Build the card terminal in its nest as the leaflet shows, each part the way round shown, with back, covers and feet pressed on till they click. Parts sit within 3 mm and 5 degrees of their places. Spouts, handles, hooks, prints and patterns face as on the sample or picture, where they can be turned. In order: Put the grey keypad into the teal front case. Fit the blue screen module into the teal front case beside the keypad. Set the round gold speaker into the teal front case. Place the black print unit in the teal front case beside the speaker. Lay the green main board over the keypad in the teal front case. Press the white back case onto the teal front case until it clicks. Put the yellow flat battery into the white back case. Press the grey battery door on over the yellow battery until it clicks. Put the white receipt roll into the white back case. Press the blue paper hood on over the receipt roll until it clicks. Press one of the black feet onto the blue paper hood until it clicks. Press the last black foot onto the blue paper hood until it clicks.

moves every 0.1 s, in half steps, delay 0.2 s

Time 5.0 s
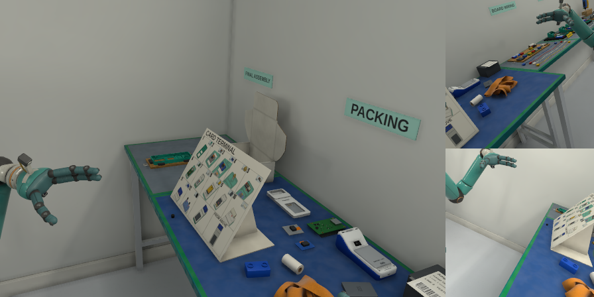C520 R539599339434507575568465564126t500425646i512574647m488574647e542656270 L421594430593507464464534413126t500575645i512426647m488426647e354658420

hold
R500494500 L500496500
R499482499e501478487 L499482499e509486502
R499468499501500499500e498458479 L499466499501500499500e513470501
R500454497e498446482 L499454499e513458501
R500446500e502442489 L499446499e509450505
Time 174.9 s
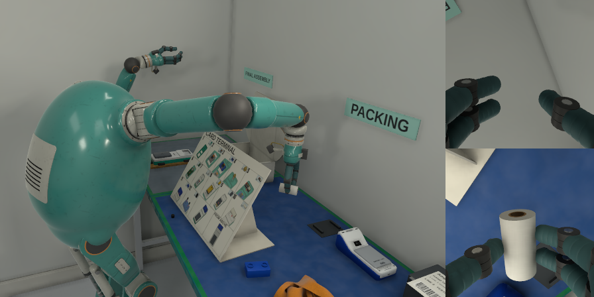C520 R560620508500600500532500595025t500478646i512520646m488521647e510549452 L450537687580477555441454567033t500526646i512476647m488475647e367617655

R476454597499468502500
R473454597499468502500e534486562
R471454596500468500500
R469452596503468500500
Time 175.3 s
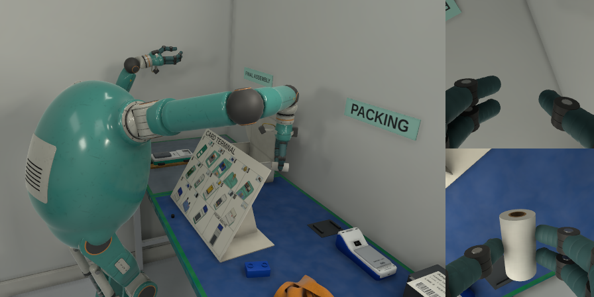C520 R555610529500600500508501600025t500478646i512520646m488521647e518547463 L450537687580477555441454567033t500526646i512476647m488475647e367617655

R466456597502468501500
R464456595500468500500
R460456595500468500500
R458456593500468500500e511474580
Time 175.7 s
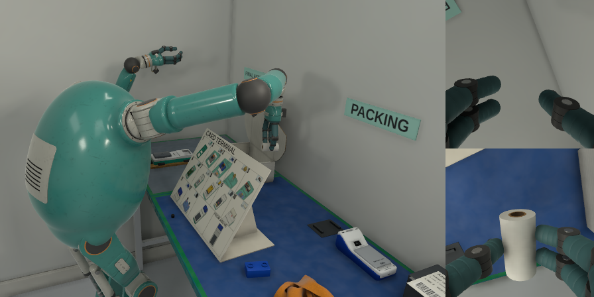C520 R548600550500600500483500599025t500478646i512520646m488521647e524544477 L450537687580477555441454567033t500526646i512476647m488475647e367617655

R455458591502468501500
R452458592502466501500
R449462592500466500500
R448462591500468500500
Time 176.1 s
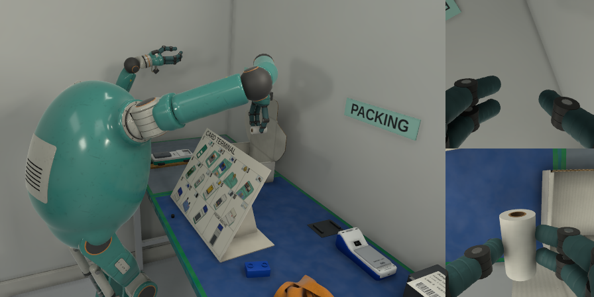C520 R539591570500600500460500592025t500478646i512520646m488521647e527539495 L450537687580477555441454567033t500526646i512476647m488475647e367617655

R445464588500468500500e487480588
R443466587500468500500e480478585
R437470588503468500500e474480585
R436474587502468501500i500496499m500495498e470486587
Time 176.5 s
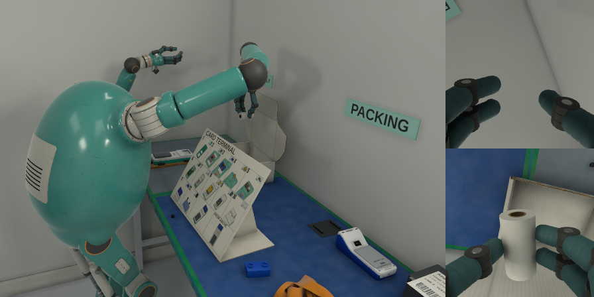C520 R527582590500600499439500579025t500478646i512520646m488521647e526535514 L450537687580477555441454567033t500526646i512476647m488475647e367617655

R433476584500468500500e466492587
R431482583501468498500e461494590
R427490583501468498500e455496584
R422496579500468500500e452502579
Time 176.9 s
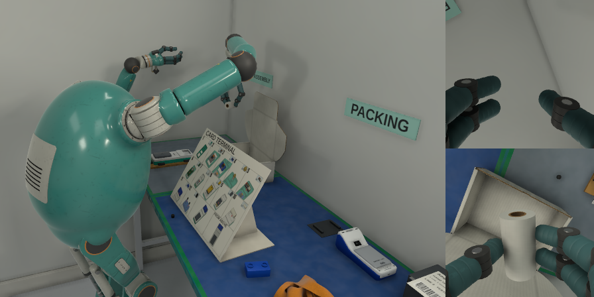C520 R513577608500600500421500562025t500478646i512521646m488520647e519532533 L450537687580477555441454567033t500526646i512476647m488475647e367617655

R419504577502468501500e446502580
R419516572502468501500
R421532566500466500500
R420548561500466500500
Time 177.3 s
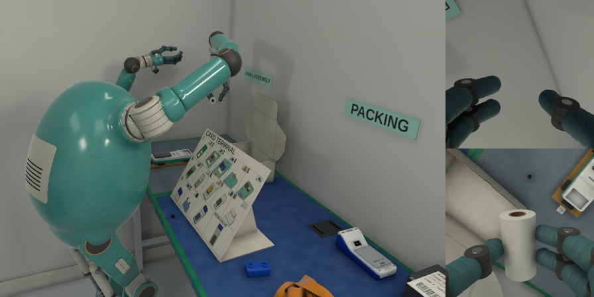C520 R496577625500600500409500541025t500478646i512521646m488520646e509532551 L450537687580477555441454567033t500526646i512476647m488475647e367617655

R426558553503468500500
R431570543503468500500e467534545
R441584533500468500500e473538537
R447592528500468500500e478544533
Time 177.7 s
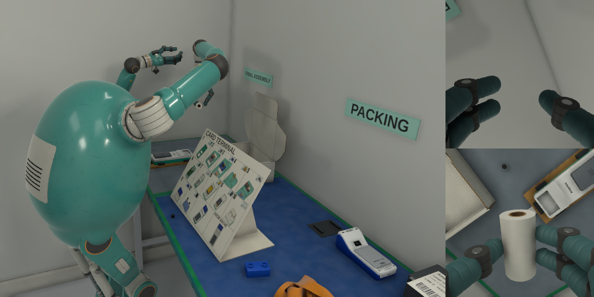C520 R479588638500600500402500517025t500478646i512521646m488520646e498538565 L450538687580477555441454567033t500526646i512476647m488475647e366617655

R457598521502468501500e488550526
R465604514502468501500e493556522
R474606508500468500500e494556518
R481608506500468500500e495558516
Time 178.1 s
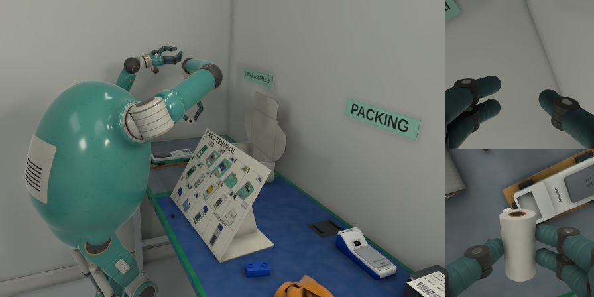C520 R468608643500600500400500493025t500478646i512521646m488520646e493548572 L450537687580477555441454567033t500526646i512476647m488475647e367617655

R486600505502470501500e497556510
R492594501502472501500e498554509
R496576499501476498500e495542506
R497562498500482500500e496536505
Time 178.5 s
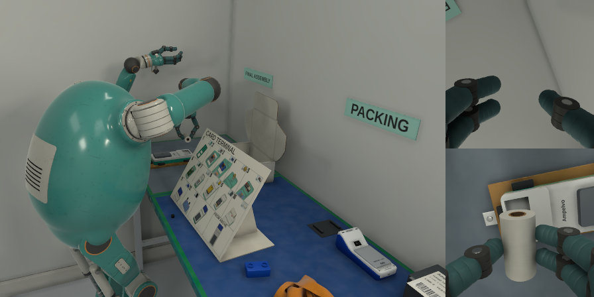C520 R464631645499600500405499470025t500478646i512521646m488520646e492560576 L450537687580477555441454567033t500526646i512476647m488475647e367617655

R499530502
R500512500500498500500
R500500500
hold
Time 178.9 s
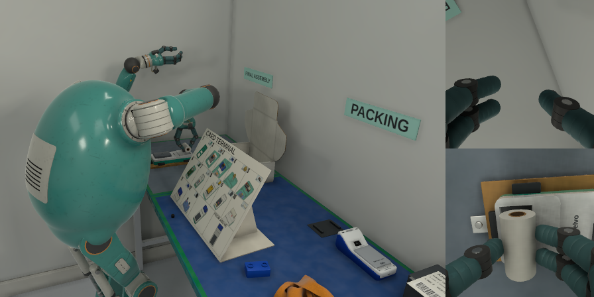C520 R464641645500600500408500460025t500478646i512521646m488520646e491567577 L450537687580477555441454567033t500526646i512476647m488475647e366617655

hold
R500500500
R502502501
R502506501
R503510500
R503514500
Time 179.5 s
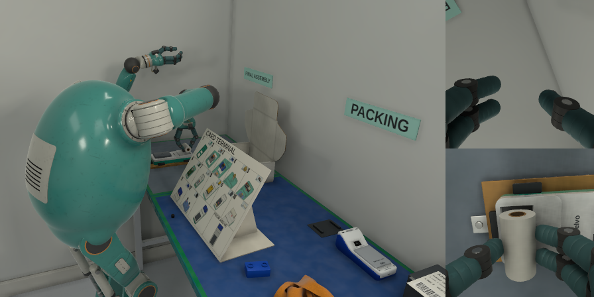C520 R464642645500600500408500460025t500478646i512521646m488520646e491568577 L450537687580477555441454567033t500526646i512476647m488475647e366617655

R502514501
R500514500
R500510500
hold
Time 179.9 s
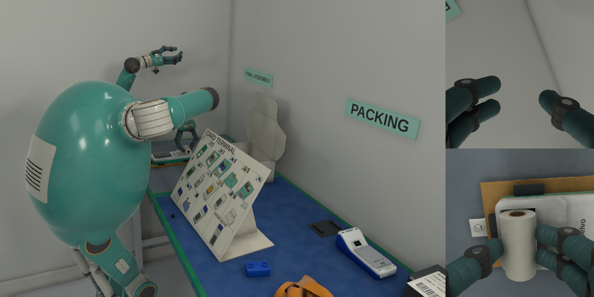C520 R464644645500600500408500460025t500478646i512521646m488520646e491569577 L450537687580477555441454567033t500526646i512476647m488475647e366617655

hold
R500500500
hold
Rt500503499i500498500m500498499
Rt500499500i500499500m500499500
Rt500498500i500501500m500501500
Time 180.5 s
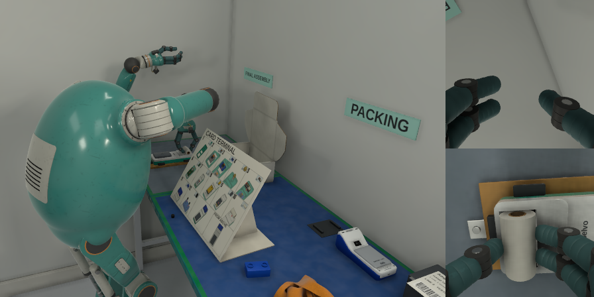C520 R464646645500600500408500460025t500478646i512521647m488520646e491570577 L450537687580477555441454567033t500526646i512476647m488475647e366617655

Rt500497500i500503500m500503500
Rt500497500i500504500m500504500
Rt500496500i500505500m500505500
Rm500503500
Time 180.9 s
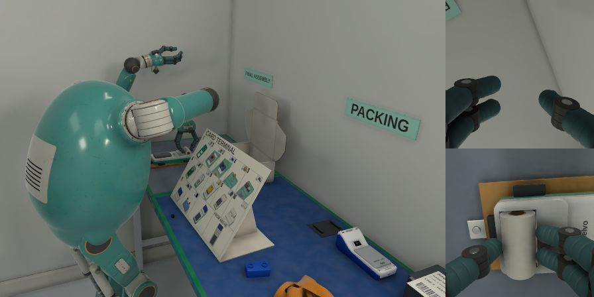C520 R464645645500600500408500460030t500475646i512522647m488522647e491570577 L450537687580477555441454567033t500526646i512476647m488475647e366617655

hold
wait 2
R500498500
R500492500
R500480500
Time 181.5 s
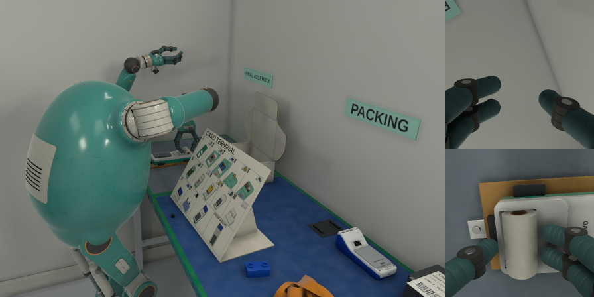C520 R464645645500600500408500460037t500472646i512527647m488526647e491570577 L450537687580477555441454567033t500526646i512476647m488475647e366617655

R500468500
R500470500
hold
hold
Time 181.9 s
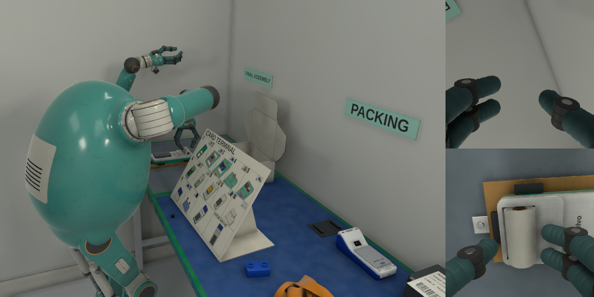C520 R465641645500600500408500460037t500472646i512527647m488526647e491568577 L450537687580477555441454567033t500526646i512476647m488475647e366617655

hold
R500498500t500492500i500508500m500508500
R498490499t500484500i500516500m500517500
R485472494t500482500i500518500m500519500
R470460487
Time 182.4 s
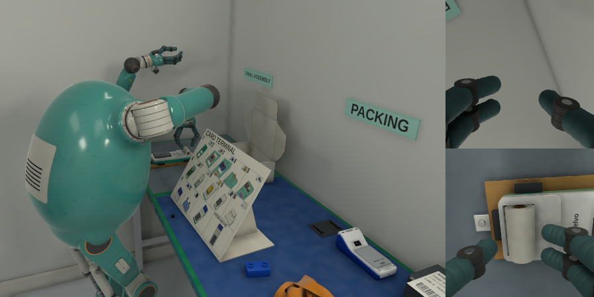C520 R464640645500600500408500460040t500471646i512528647m488527647e491567577 L450538687580477555441454567033t500526646i512476647m488475647e366617655

R445462477e496464499
R423472466e492466501
R413484460e485472504
R410490461
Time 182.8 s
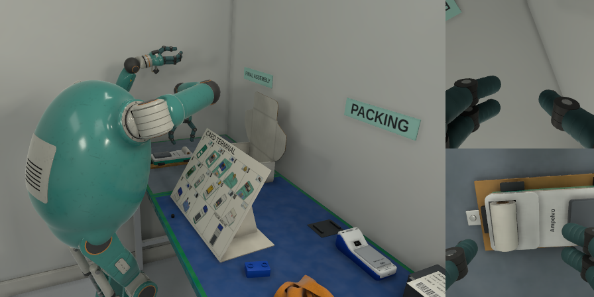C520 R458633642500600500408500460074t500453646i512545647m488545647e491562576 L450537687580477555441454567033t500526646i512476647m488475647e366617655

R411494462
R411496462
R411498462
R413500460e460488513
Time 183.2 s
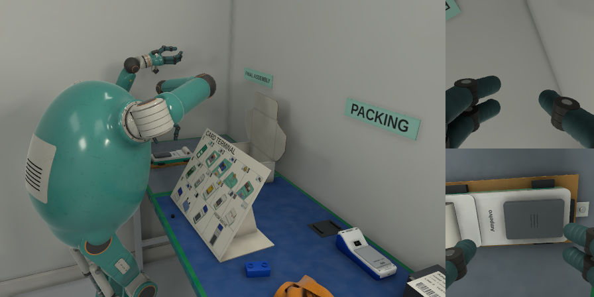C520 R439630633500600500408500460076t500453646i512546647m488546647e487557578 L450537687580477555441454567033t500526646i512476647m488475647e367617655

R417498464e458486513
R423498466e459490512
R436500472e466496509
R453500480
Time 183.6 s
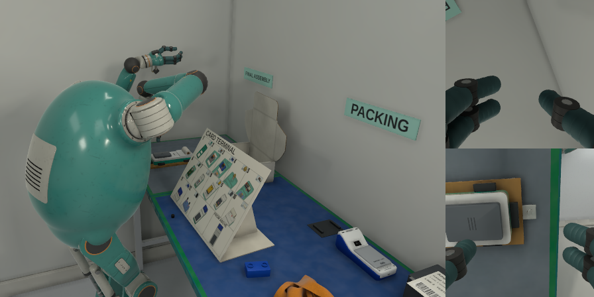C520 R420630625500600500408500460076t500453646i512546647m488546647e478555581 L450537687580477555441454567033t500526646i512476647m488475647e367617655

R474502488
hold
hold
hold
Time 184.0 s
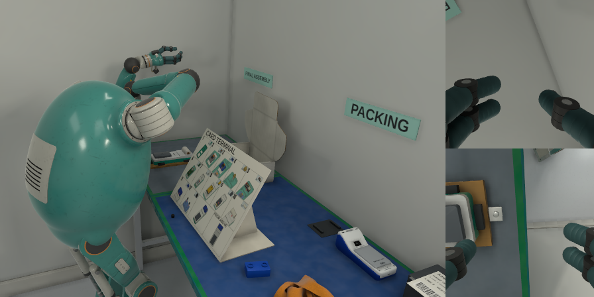C520 R410630620500600500408500460076t500453646i512546647m488546647e472554583 L450537687580477555441454567033t500526646i512476647m488475647e367617655

R500500500 B500499500
B499497499
R501500498502500501500 B497495497
B495492496
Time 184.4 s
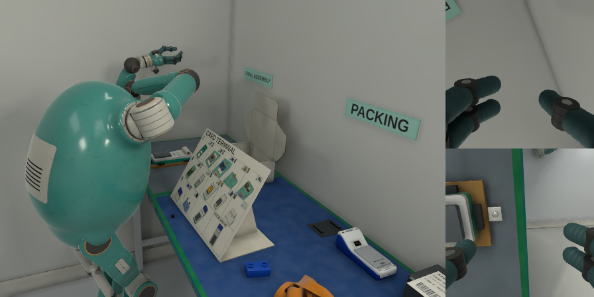C520 R410630620500600500408500460076t500453646i512546647m488546647e472554583 L450537687580477555441454567033t500526646i512476647m488475647e367617655

B494488494
B493485493
B492483492
B490481491
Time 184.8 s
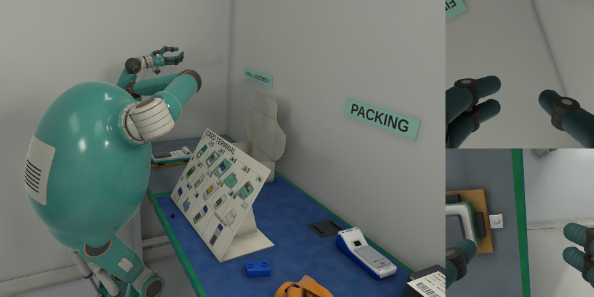C520 R412630617500600500408500461076t500453646i512546647m488546647e474554578 L452537683581477554442454567033t500526646i512476647m488475647e369617652

B488478489
B487475488
B487473488
B486471487
